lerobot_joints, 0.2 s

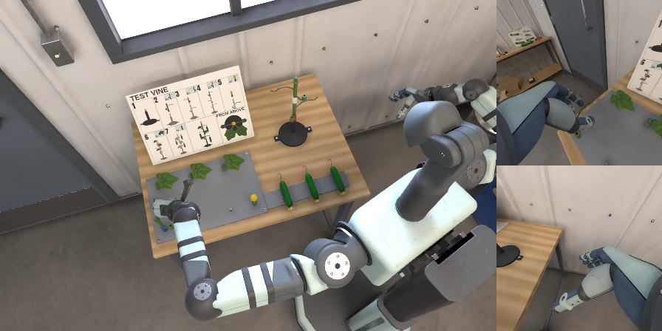R joints 137 118 51 122 62 9 -35, 391 -387 906, 20 62 -76, 82 -53 -22, 81, tips 13 -10 103, 18 89 104, 3 90 105, -11 90 102. L joints 117 76 50 102 40 30 -5, 549 448 920, 45 -29 -85, -53 -85 1, 14, tips 13 -21 105, 13 -58 105, 6 -37 62, -8 -34 56. Torso joints 720. Base. Camera -42 439 2091, 41 -21 -89, -56 -82 -7
{"right_j1.pos": 137.4, "right_j2.pos": 117.5, "right_j3.pos": 51.4, "right_j4.pos": 122.1, "right_j5.pos": 61.8, "right_j6.pos": 9.3, "right_j7.pos": -35.2, "right_grip.pos": 100, "right_thumb_x.pos": 12.6, "right_thumb_y.pos": -10.4, "right_thumb_z.pos": 103.3, "right_index_x.pos": 17.8, "right_index_y.pos": 89.0, "right_index_z.pos": 104.3, "right_middle_x.pos": 3.3, "right_middle_y.pos": 89.6, "right_middle_z.pos": 105.3, "right_ring_x.pos": -10.5, "right_ring_y.pos": 89.9, "right_ring_z.pos": 102.2, "left_j1.pos": 117.1, "left_j2.pos": 76.3, "left_j3.pos": 50.1, "left_j4.pos": 102.3, "left_j5.pos": 40.4, "left_j6.pos": 29.8, "left_j7.pos": -5.0, "left_grip.pos": 17, "left_thumb_x.pos": 12.9, "left_thumb_y.pos": -20.8, "left_thumb_z.pos": 104.6, "left_index_x.pos": 12.7, "left_index_y.pos": -58.0, "left_index_z.pos": 105.2, "left_middle_x.pos": 5.7, "left_middle_y.pos": -36.6, "left_middle_z.pos": 61.9, "left_ring_x.pos": -8.0, "left_ring_y.pos": -33.6, "left_ring_z.pos": 55.7, "t1.pos": 719.9, "forward.pos": 0.0, "left.pos": 0.0, "turn_left.pos": 0.0}

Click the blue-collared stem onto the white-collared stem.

{"right_j1.pos": 137.4, "right_j2.pos": 117.5, "right_j3.pos": 51.3, "right_j4.pos": 122.1, "right_j5.pos": 61.7, "right_j6.pos": 9.3, "right_j7.pos": -35.2, "right_grip.pos": 100, "right_thumb_x.pos": 12.5, "right_thumb_y.pos": -10.3, "right_thumb_z.pos": 103.3, "right_index_x.pos": 17.8, "right_index_y.pos": 89.0, "right_index_z.pos": 104.3, "right_middle_x.pos": 3.3, "right_middle_y.pos": 89.6, "right_middle_z.pos": 105.3, "right_ring_x.pos": -10.6, "right_ring_y.pos": 89.9, "right_ring_z.pos": 102.2, "left_j1.pos": 115.1, "left_j2.pos": 79.6, "left_j3.pos": 47.9, "left_j4.pos": 99.2, "left_j5.pos": 35.3, "left_j6.pos": 31.6, "left_j7.pos": -5.1, "left_grip.pos": 17, "left_thumb_x.pos": 12.9, "left_thumb_y.pos": -21.3, "left_thumb_z.pos": 104.6, "left_index_x.pos": 12.6, "left_index_y.pos": -57.7, "left_index_z.pos": 105.2, "left_middle_x.pos": 5.6, "left_middle_y.pos": -36.6, "left_middle_z.pos": 62.1, "left_ring_x.pos": -8.0, "left_ring_y.pos": -33.7, "left_ring_z.pos": 55.7, "t1.pos": 719.9, "forward.pos": 0.0, "left.pos": 0.0, "turn_left.pos": 0.0}
